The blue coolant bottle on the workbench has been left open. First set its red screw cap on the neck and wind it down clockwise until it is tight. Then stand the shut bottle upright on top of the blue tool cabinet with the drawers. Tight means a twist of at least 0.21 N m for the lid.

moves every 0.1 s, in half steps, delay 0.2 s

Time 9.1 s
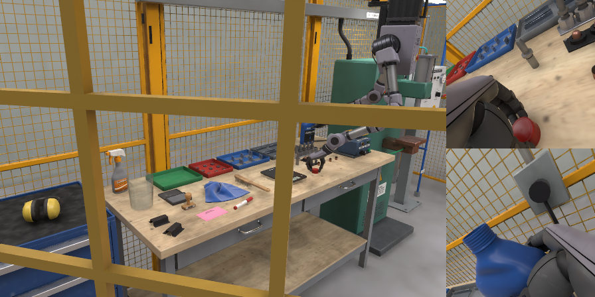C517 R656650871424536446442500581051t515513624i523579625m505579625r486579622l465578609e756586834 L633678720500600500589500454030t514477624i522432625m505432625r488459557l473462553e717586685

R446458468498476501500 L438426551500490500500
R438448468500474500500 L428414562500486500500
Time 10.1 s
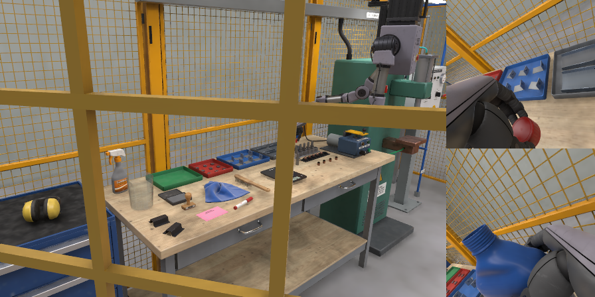C517 R628631854445536425419500559051t514513624i523579625m505579625r486579622l465578609e733579832 L603638750500600500597500477030t514477624i522432625m505432625r488458556l472461551e700591710

R433460457501496502500r500494499l500496500 L450402581498480501500
R433460457500496500500r500494499l499497500 L454402581500480500500t507458481r500499500l500499500
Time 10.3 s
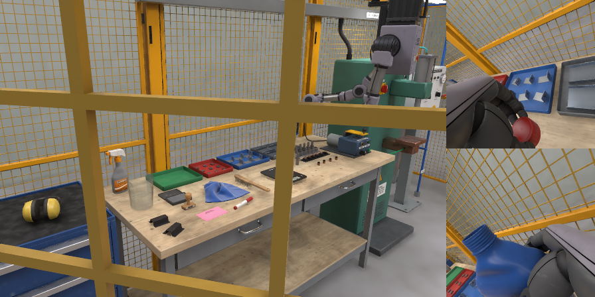C517 R621628850446536424418500558051t514513624i523579625m505579625r486579622l465578609e728577831 L598628758500600500599500484030t514477624i522432625m505432625r488458556l472461551e695591720

R435460453500496500500 L455400583500480500500
R436456455t507547484r500494499l500496500 L457400582500482500500
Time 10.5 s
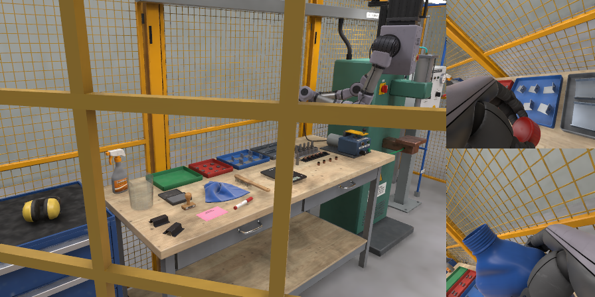C517 R614624846447536423418500557051t514513624i523579625m505579625r486579622l465578609e722574829 L593618767500600500600500492030t514477624i522432625m505432625r488458556l472461551e689588731

R440454457500498500500r500494499l500496500 L462398583500482500500
R440450457500498500500r500494499l500496500 L466398581499480498500
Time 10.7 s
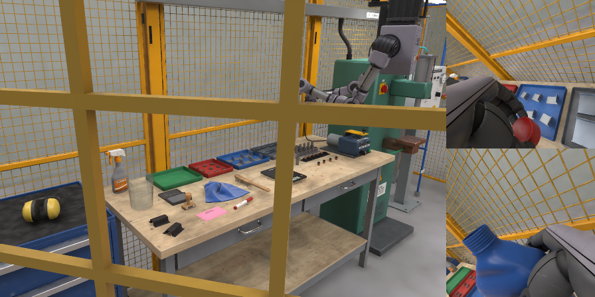C517 R607620841448536422417500555051t514513624i523579625m505579625r486579622l465578609e717571827 L588608775500600500600500499030t515477624i522431625m505432625r488457556l472460551e683583742

R441446459l499496500 L470398583500480500500
R441444459l499496500 L473396585500480500500
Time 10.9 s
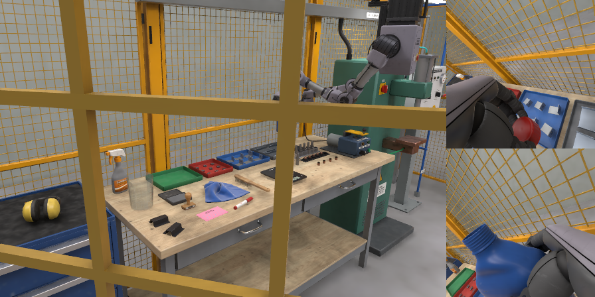C517 R601616836449536422416500555051t515513624i523579625m505579625r486579621l465578609e712568825 L584597784500600500600500506030t515477624i522431625m505432625r488457556l472460551e677577752

R443444458500498500500l499496500 L479396587500482500500
R445444461l499496500 L484398583500484500500
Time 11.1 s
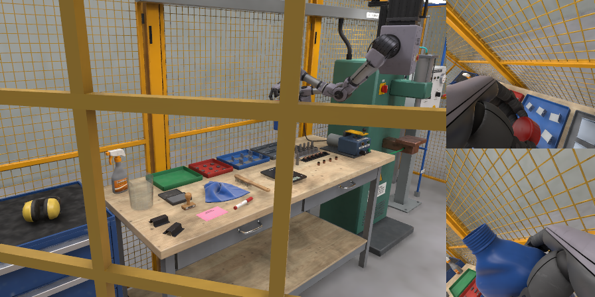C517 R595611832449536422416500554051t515513624i523579625m505579625r486579621l466578609e708565823 L581587792500600500599500513030t515477624i522431625m505432625r488457556l472460551e672569760

R453448463l499496500 L490410575501488502500
R462456470t505547484l499496500 L493426561501492502500
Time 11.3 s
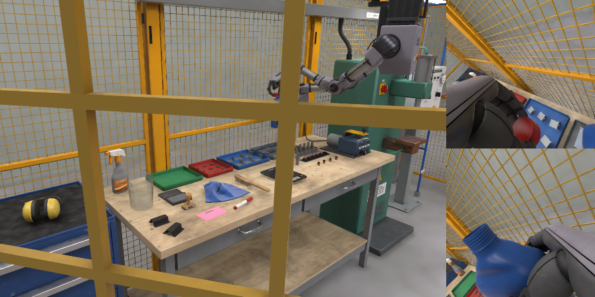C517 R589605827450536421416500554051t516513624i523579625m505579625r486579621l466577609e704561821 L579576801501600500598499520030t515477624i522431625m505432625r488457556l472460551e667560768

R474470478l499496500 L497448544
R481476486l499496500 L497464533500498500500
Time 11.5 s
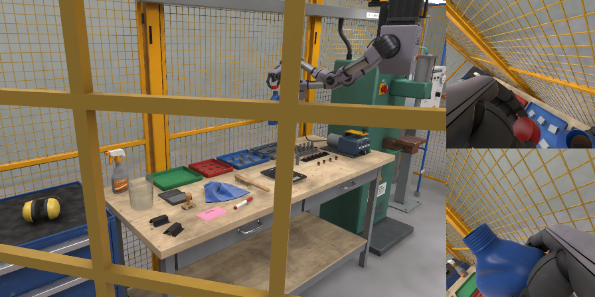C517 R584600823450536421415500553051t516513624i523579625m505579625r486579621l466577609e700556820 L578566809500600500597500525030t515477624i522431625m505432625r488457556l472460551e664550774

R491488494l499496500 L498482515
Rl499495501 L499492506
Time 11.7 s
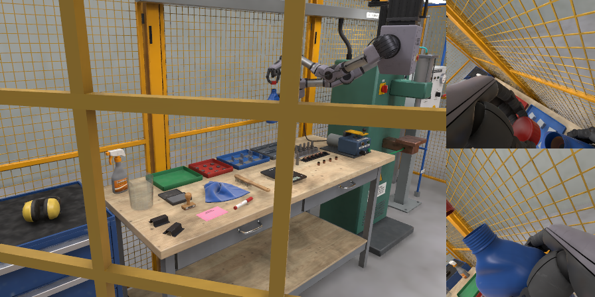C517 R581596821450536421415500553051t516513624i523579625m505579625r486579621l466577609e698554819 L578560814500600500596500527030t515477624i522431625m505432625r488457556l472460551e662544777

Rl499495501
R498496501l499496500
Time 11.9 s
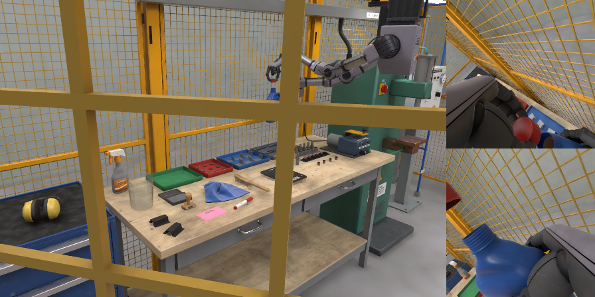C517 R580595820450536421415500553051t515513624i523579625m505579625r486579621l466577609e697553818 L578558816500600499596500527030t515477624i522431625m505432625r488457556l472460551e661541778

Rl499498500
Rl499498500
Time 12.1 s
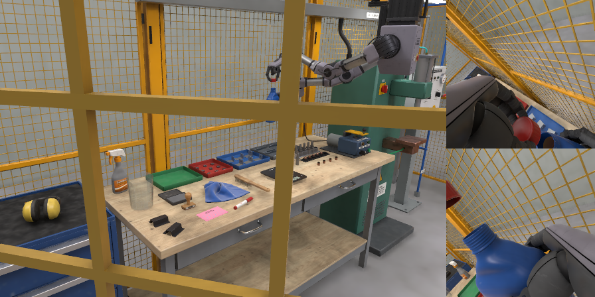C517 R580595820450536421415500553051t515513624i523579625m505579625r486579621l466577609e697553818 L578558816500600500596500527030t515477624i522431625m505432625r488457556l472460551e661541778

R497496502l499496500 L498500501
Rl499496500 L497498502
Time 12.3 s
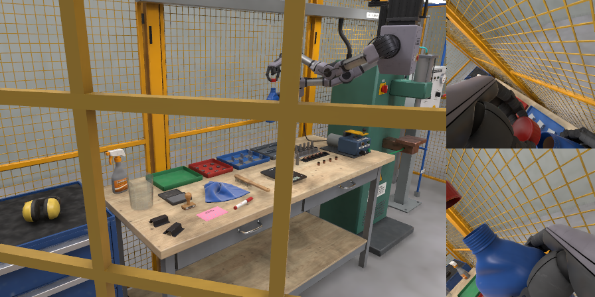C517 R580595820450536421416500553051t515513624i523579625m505579625r486579621l466578609e697553818 L578558816500600500596500527030t515477624i522431625m505432625r488457556l472460551e661541778

Rl499496500 L497498502
R498496501l499496500
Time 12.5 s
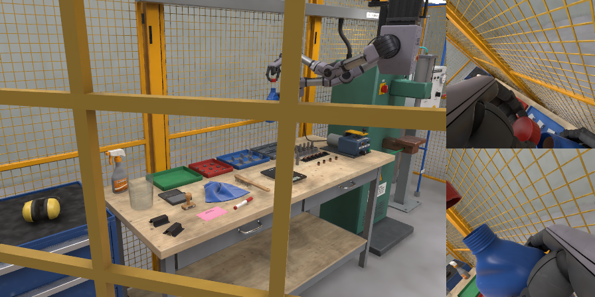C517 R580595820450536421415500553051t515513624i523579625m505579625r486579621l465578609e697552819 L578558816500600500596500527030t515477624i522431625m505432625r488457556l472460551e661541778

Rl499496500 Lt505459482i498523492
Rr500495500l499496500
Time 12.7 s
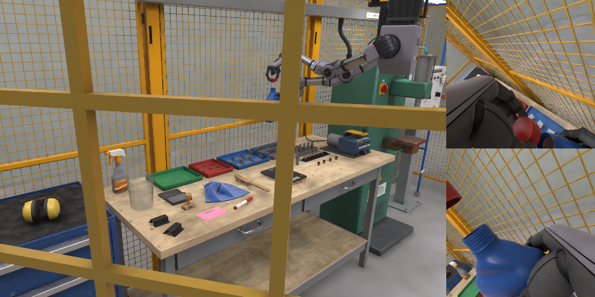C517 R580595820450536421416500554051t515513624i523579625m505579625r486579621l466578609e697552819 L578558816500600500596500527030t515477624i522431625m505432625r488457556l472460551e661541778

Rl499496500 L501504502500490500500
Rl499496500 L502512503500474500500
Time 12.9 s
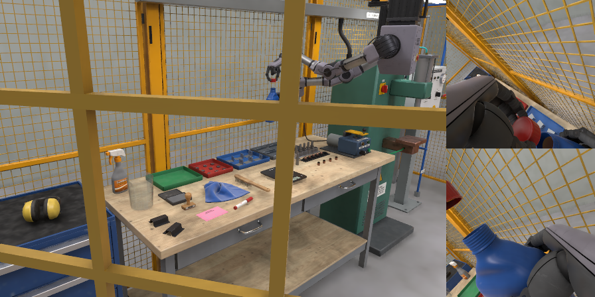C517 R580595820450536421416500553051t515513624i523579625m505579625r486579621l466578609e697552819 L578558816500600500596500527030t515477624i522431625m505432625r488457556l472460551e661541778

Rr500494499l499496500 L502522506500458500500
Rr500494499l499495500 L503530508500448500500
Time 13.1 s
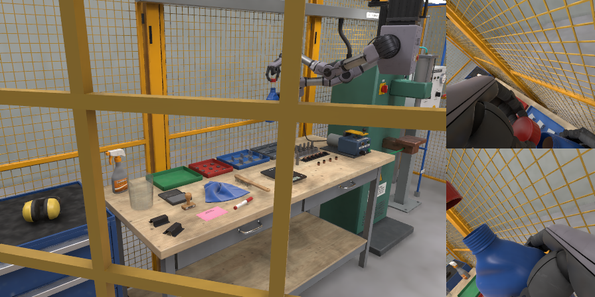C517 R580595820450536421416500553051t515513624i523579625m505579625r486579622l466578609e697552819 L578558816500600500596500529030t515477624i522431625m505432625r488457556l472460551e661541778

Rr500494499l499495501 L503532505500452500500
Rr500494499l499495501 L502528503500462500500
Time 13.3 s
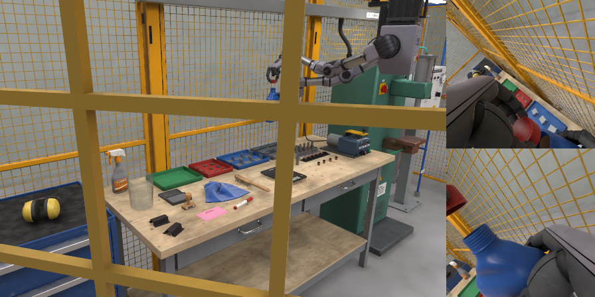C517 R580595820450536421416500553051t515513624i523579625m505579625r486579622l466578609e697552819 L578560817500600500591500542030t515477624i522431625m505432625r488457556l472460551e660538779

Rr500494499l499496500 L499524503500476500500
Rr500494499l499497500 L499520503
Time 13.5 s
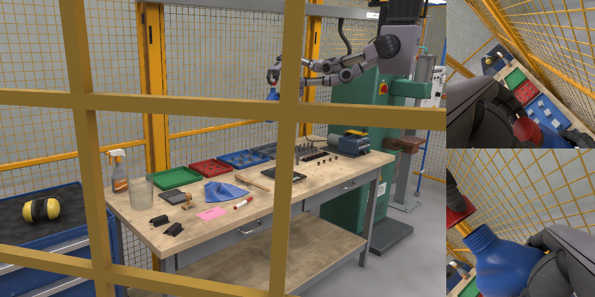C517 R580595820450536421416500554051t515513624i523579625m505579625r486579622l466577609e697552819 L579564818500600500581500558030t515477624i522431625m505432625r488457556l472460551e659533780

Rr500494499l499497500 L500518500
Rr500495499l499496500 L500516500
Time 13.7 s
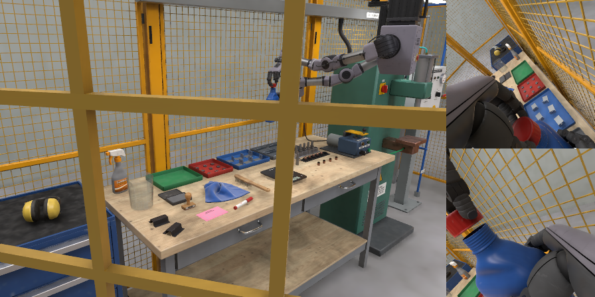C517 R580595820450536421416500554051t515513624i523579625m505579625r486579622l466577609e697552819 L579566818500600500575500566030t515477624i522431625m505432625r488457556l472460551e658530780

Rl499496500 L498514501
Rr500495499l499496500 L498514501
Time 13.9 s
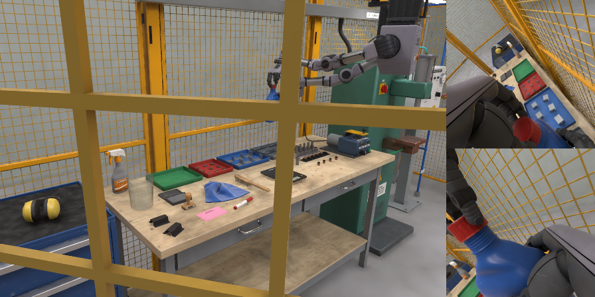C517 R580595820450536421416500553051t515513624i523579625m505579625r486579622l465578609e697552819 L579568818500600500575500567030t515477624i522431625m505432625r488457556l472460551e658530780

Rr500495499l499496500 L500512500
Rr500495500l499496500 L500510500
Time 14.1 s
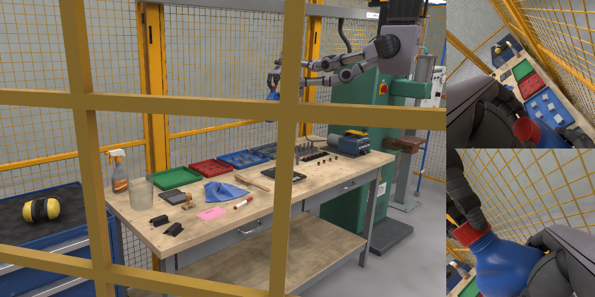C517 R580595820450536421415500553051t515513624i523579625m505579625r486579621l466578609e697552819 L579570818500600500575500566030t515477624i522431625m505432625r488457556l472460551e658531780

Rr500495500l499496500 L498506501501504502500
Rr500495500l499496500 L498504501501514502500
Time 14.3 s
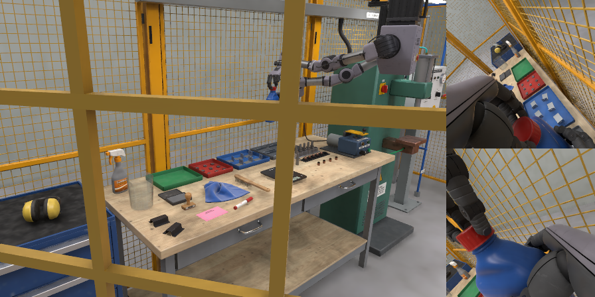C517 R580595820450536421415500553051t515513624i523579625m505579625r486579621l466578609e697552819 L579572818501600500575500566030t515477624i522431625m505432625r488457556l472460551e658531780

Rr500494499l499496500 L498504501500530500500
Rr500494499l499495500 L498504501500548500500
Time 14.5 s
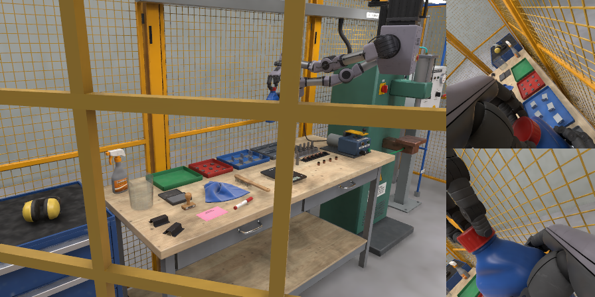C517 R580595820450536421416500554051t515513624i523579625m505579625r486579622l466578609e697552819 L579572818500600500575500566030t515477624i522431625m505432625r488457556l472460551e658532780

Rr500494499l499495501 L500504500500566500500
Rr500494499l499495501 L500504500500582500500
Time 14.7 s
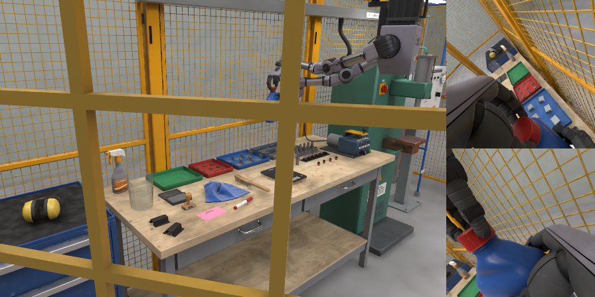C517 R580596820450536421416500554051t515513624i523579625m505579625r486579622l466578609e697552819 L579572818500600500581500558030t515477624i522431625m505432625r488457556l472460551e660536779

Rr500494499l499496500 L500504500500592500500
Rr500494499l498497500 L500504500500592500500
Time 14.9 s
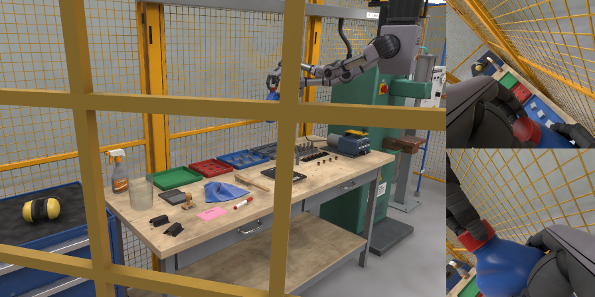C517 R580596820450536421416501554051t515513624i523579625m505579625r486579622l466577609e697552819 L579572818500600500592500540030t515477624i522431625m505432625r488457556l472460551e663544777

Rr500495499l498497500 L500504500500594500500
Rr500495499l498496500 L500504500500596500500
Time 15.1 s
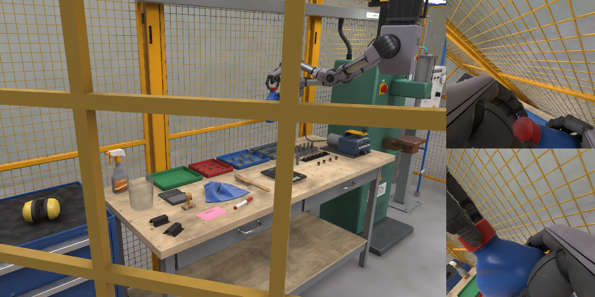C517 R580596820450536421416501554051t515513624i523579625m505579625r486579622l466577609e697552819 L579572818500600500600500509030t515477624i522431625m505432625r488457556l472460551e665550775

Rr500495499l498496500 L500502500500594500500
Rr500495499l498496500 L500502500500596500500
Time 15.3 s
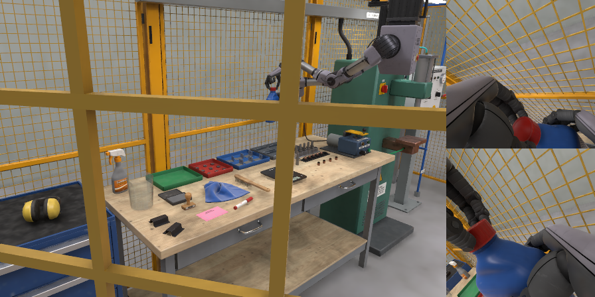C517 R580595820450536421416500554051t515513624i523579625m505579625r486579622l465578609e697552819 L579572818500600500597500475030t515477624i522431625m505432625r488457556l472460551e665554771

Rr500495499l498496500 L498502501502594499500
Rr500495500l498496500 L499504498502596499500t504459482m500519492
